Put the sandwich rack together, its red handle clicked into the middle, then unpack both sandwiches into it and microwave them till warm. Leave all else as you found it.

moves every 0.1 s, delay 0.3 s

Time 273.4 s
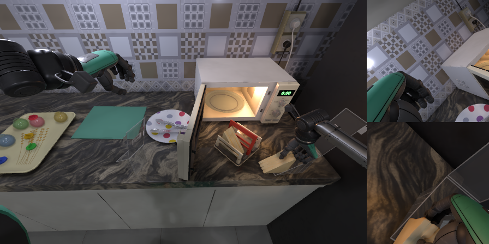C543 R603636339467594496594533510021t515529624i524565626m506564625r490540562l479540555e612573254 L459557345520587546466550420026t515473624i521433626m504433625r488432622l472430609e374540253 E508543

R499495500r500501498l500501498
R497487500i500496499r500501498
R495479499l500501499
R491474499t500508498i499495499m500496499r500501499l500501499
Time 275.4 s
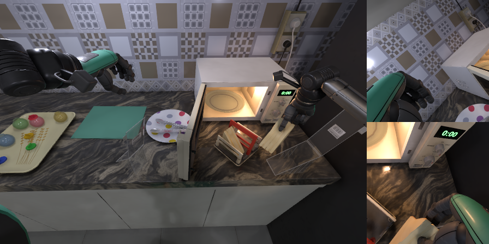C543 R594608355477594474564534569015t515533624i524563626m506562625r490543556l478542551e609564266 L459557345520587546466550420026t515473624i521433626m504433625r488432622l472430609e374540253 E508543

R498500524501482500500t500507498
R497499523501481500500r500500501
R495499521501481500500l501500501
R493500518501482500500
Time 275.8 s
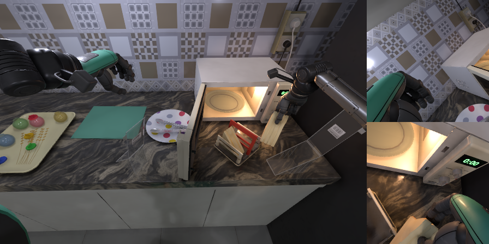C543 R594608366485594469542535584014t515533624i524563626m507561625r490543556l478542551e603562274 L459557345520587546466550420026t515473624i521433626m504433625r488432622l472430609e374540253 E508543

R490500515501482500500m499497499
R488500512501481500500
R486499509501481500500
R484499506501481500500
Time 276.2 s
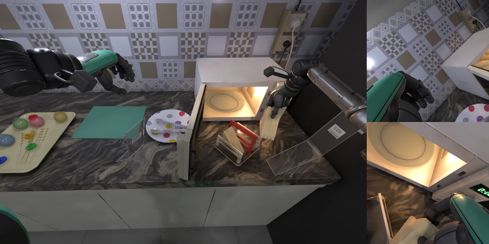C543 R592608374494594466517535592014t515533624i524563626m507561625r490543557l479542552e594558282 L459557345520587546466550420026t515473624i521433626m504433625r488432622l472430609e374540253 E508543

R481499504501481500500
R479499501500482500500
R477499498500482500500t500506499
R476499496500481500500
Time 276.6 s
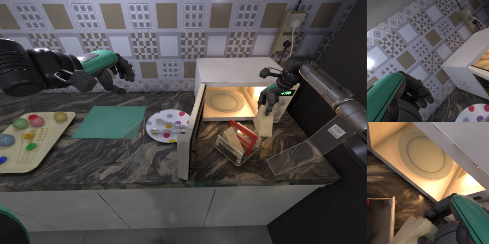C543 R586608377504594466490534593014t515533624i524563626m506561625r490543557l479542552e587555287 L459557345520587546466550420026t515473624i521433626m504433625r488432622l472430609e374540253 E508543

R475500495500481500500
R474500495500481500500e497501501
R475499495500482500500t500504499i500497499m500498500r500499501l500499501
R478498496500484501500t500503499r500499502l500499502
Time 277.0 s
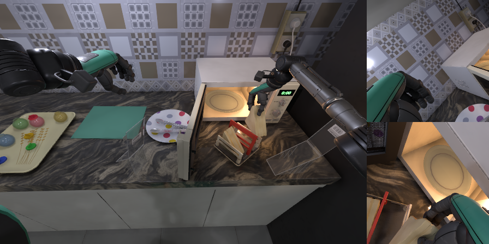C543 R576608377513594468464534587014t515533624i524563626m506561625r490543557l479542552e584556288 L459557345520587546466550420026t515473624i521433626m504433625r488432622l472430609e374540253 E508543

R484500497500488501500i500498499r500499503l500499503
R493499498t500503499m500499499r500499503l501499503
R498499499t500503499i500498500r500499503
Rr500500503l501499502
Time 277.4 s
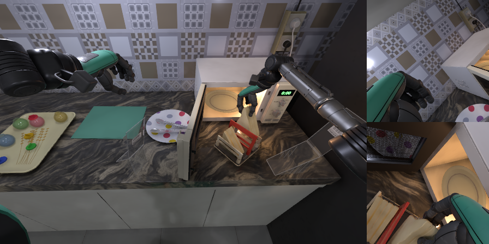C543 R566608375520594473443534575015t515532625i524563625m506561626r490542559l478541553e583557289 L459557345520587546466550420026t515473624i521433626m504433625r488432622l472430609e374540253 E508543

Rt500505499m500498500
Ri499497499m500497499r500501500
Rr500500499l500501499
Rm500498499
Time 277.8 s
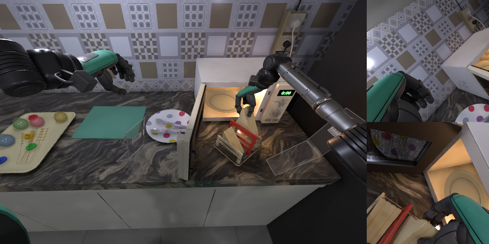C543 R565608375521594473441534574016t515531625i524563626m506562625r490541563l479539557e582557289 L459557345520587546466550420026t515473624i521433626m504433625r488432622l472430609e374540253 E508543

Rt500504499
Ri500498500
R500501498t500503500m500499500r500500501l500499501
R499505495
R499511494r500500502l501500502
R500519496m500498499l501500501
R500524499i500497499
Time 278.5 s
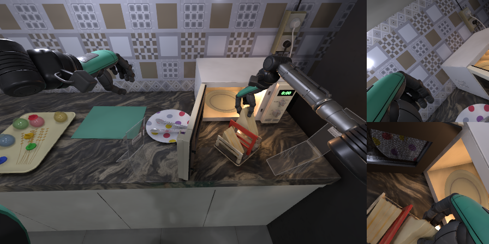C543 R565608374521594473441534574017t515531625i524563626m506562626r490541562l478540556e583557289 L459557345520587546466550420026t515473624i521433626m504433625r488432622l472430609e374540253 E508543

R500525500l500500501
R500524500
R500521500t501504499r500499501
R500518500
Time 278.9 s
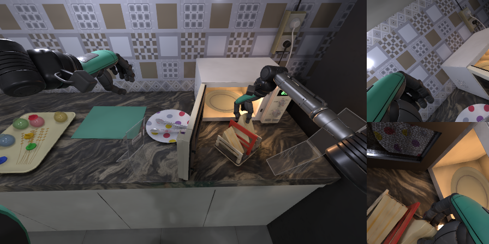C543 R565617373521594473441534574017t514531625i524563626m506562626r490541564l479539558e583561287 L459557345520587546466550420026t515473624i521433626m504433625r488432622l472430609e374540253 E508543

R501514499
R500511500
R500510500
R500508500
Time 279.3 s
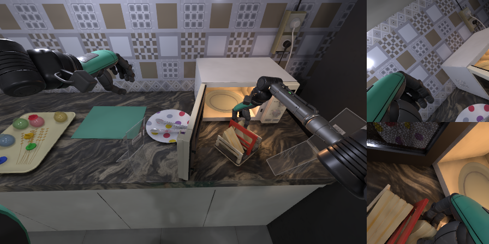C543 R565626373521594473441534574017t515531625i524563626m506561625r490540565l479539559e580564287 L459557345520587546466550420026t515473624i521433626m504433625r488432622l472430609e374540253 E508543

hold
Rm500498500
hold
R501501499
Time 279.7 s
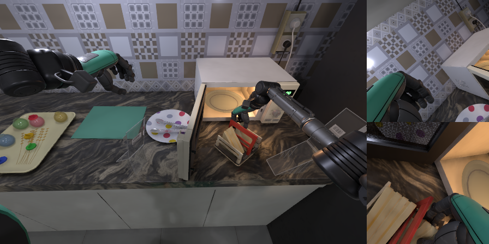C543 R565629373521594473441534574016t515531625i524563626m506561625r490540565l479539559e579565287 L459557345520587546466550420026t515473624i521433626m504433625r488432622l472430609e374540253 E508543

Rt500503499i499499500m500499500
Rt500496500i500505500m500506500
R500500500t500489500i500511500m500513500r500500501l500500501
Rt500486499i500513499m500515499
hold
R500499500
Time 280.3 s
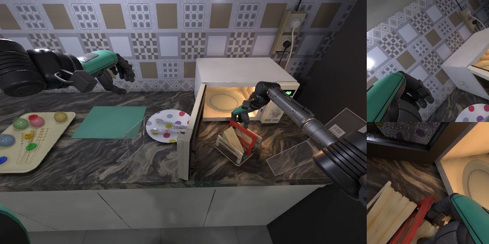C543 R565630373521594473441534574019t515530625i524564626m506563626r490540565l479539559e579565287 L459557345520587546466550420026t515473624i521433626m504433625r488432622l472430609e374540253 E508543

hold
hold
hold
hold
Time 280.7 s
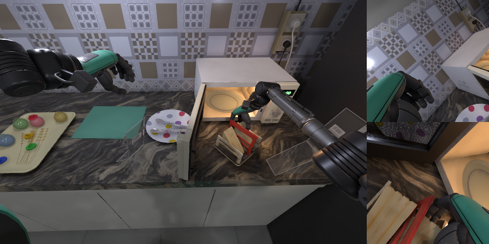C543 R565630373521594473441534574046t515517624i524577625m506577625r490540566l478539560e579565287 L459557345520587546466550420026t515473624i521433626m504433625r488432622l472430609e374540253 E508543

R499492502
R497483504
R496476505
R496472504
R497467502
R499464501
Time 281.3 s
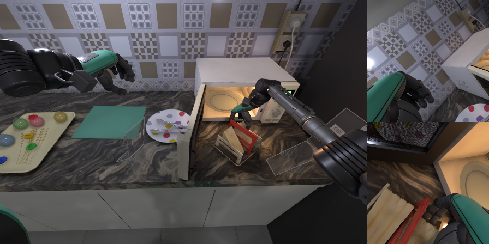C543 R564626374521594473441534574046t515516624i524577625m506578625r490540566l478539560e578563288 L459557345520587546466550420026t515473624i521433626m504433625r488432622l472430609e374540253 E508543

R500470500
R500479500
R500489500
hold
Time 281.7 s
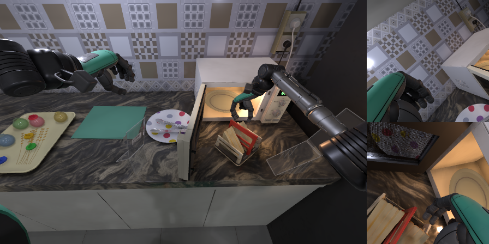C543 R563613375521594474441534574046t515516624i524577625m506578625r490540566l478539560e580559289 L459557345520587546466550420026t515473624i521433626m504433625r488432622l472430609e374540253 E508543

hold
hold
Rt500499501i500501501
Rt500493501i499508502m500504501r500499505l501499501
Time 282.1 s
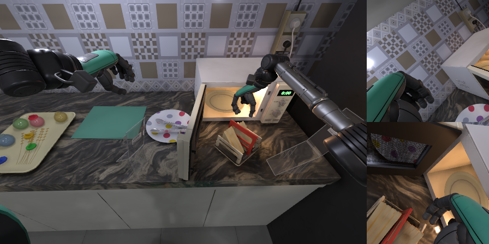C543 R563607375521594473442534574046t515516624i524577625m506578625r490540566l478539560e581557289 L459557345520587546466550420026t515473624i521433626m504433625r488432622l472430609e374540253 E508543

Rt500484501i498518501m499514501r499502527l502497513
Rt500477499i498520499m498523501r496528551l499509538
Rt500479497i498519497m498523499r497560548l493541546
Rt500487498r499557526l492565527
Rr501539503l492552504
Rr501516498l500523495
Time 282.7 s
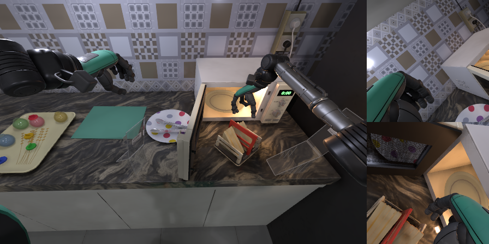C543 R563607375521594473441534574078t515501625i522594626m505592627r489543597l480536578e581557289 L459557345520587546466550420026t515473624i521433626m504433625r488432622l472430609e374540253 E508543

Rl501507497
R500499499t500505501i500497501m500498500r500501499l501503498
R500492499501499500500t500511501i500489501m500493500r500493500l500498501e506495499
R501481499502499501500t500516501i500484501m500487500r500489500l500493504
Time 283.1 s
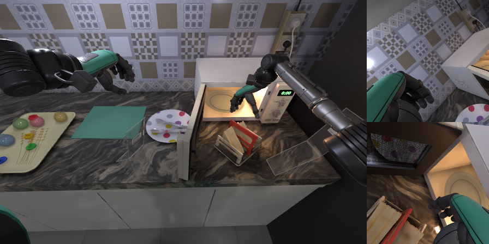C543 R563607375521594473441534574096t515488623i521605624m504606625r488604622l471600605e581557289 L459557345520587546466550420026t515473624i521433626m504433625r488432622l472430609e374540253 E508543

R501466499504499502500t500513500i500487500m500487500r500488500l500490504
R500457499505498503500t500513500i500489500m500488500r500489500l500489503
R500450499506498504500t500513500i500488500m500488500r500489500l500491502
R500448499506499504500t500514500i500488500m500488500r500489500l500490501
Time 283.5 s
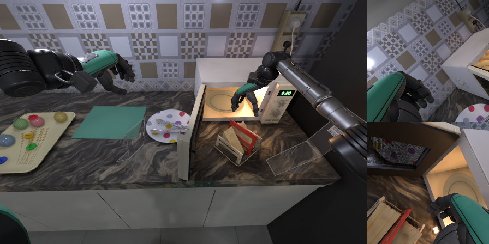C543 R563604375521595475441532574083t515499624i521594625m504598625r488599622l472598606e583556289 L459557345520587546466550420026t515473624i521433626m504433625r488432622l472430609e374540253 E508543

R500448498506498504500t500512500i500488500m500488500r500489500l500488500
R501448498506498504500t500509500i500489500m500488500r500488500l500489500
R501449499506498504500t500507500i500495500m500489500r500488500l500490500
R501449499506498504500t500502500i500496500m500495500r500494500l500495500
